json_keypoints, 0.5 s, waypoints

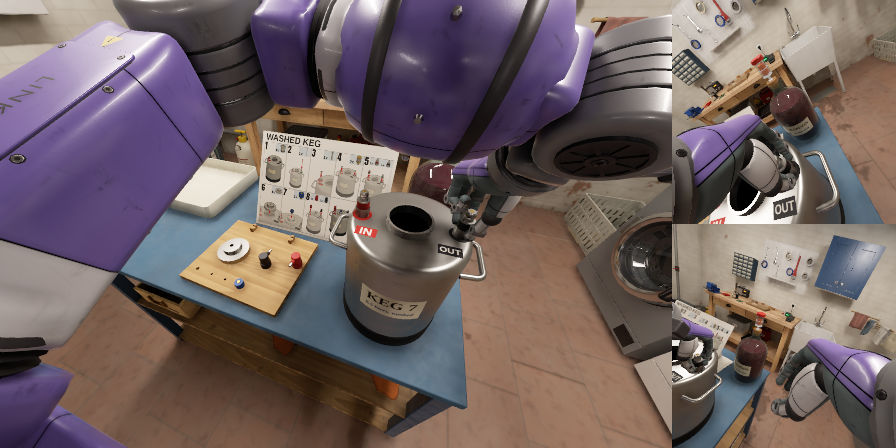R 435 -315 392, 17 32 -93, 97 10 21, 20, tips 15 29 125, 24 64 125, 6 64 125, -10 40 66. L 482 -88 286, 0 -1 -100, -98 -20 0, 20, tips 15 -31 124, 24 -64 126, 6 -68 126, -10 -40 65. Base. Head 18 43. Camera 176 25 523, 70 23 -68, 32 -95 0
{"right": {"points": [414.8, -353.5, 503.6, 416.0, -317.1, 387.5, 455.0, -313.2, 396.1], "thumb": [15.4, 29.2, 124.6], "index": [23.7, 64.3, 125.2], "middle": [6.0, 64.3, 125.4], "ring": [-9.9, 40.3, 65.7]}, "left": {"points": [481.8, -86.5, 405.6, 462.6, -91.9, 285.7, 501.4, -84.1, 285.6], "thumb": [15.4, -31.2, 124.0], "index": [24.0, -63.8, 125.7], "middle": [6.1, -67.9, 125.6], "ring": [-10.1, -40.3, 65.2]}, "base": [0.0, 0.0, 0.000], "head": [0.322, 0.743]}

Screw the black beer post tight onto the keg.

{"right": {"points": [414.7, -352.6, 503.7, 416.0, -316.2, 387.6, 454.8, -312.3, 396.2], "thumb": [15.4, 29.0, 124.6], "index": [23.5, 64.7, 125.5], "middle": [6.0, 64.2, 125.4], "ring": [-9.9, 40.3, 65.8]}, "left": {"points": [481.4, -85.5, 405.1, 471.6, -87.2, 285.1, 491.5, -85.4, 285.2], "thumb": [20.1, -70.3, 103.2], "index": [20.2, -40.9, 115.2], "middle": [5.2, -45.5, 114.8], "ring": [-10.2, -40.4, 61.2]}, "base": [0.1, 0.0, 0.000]}
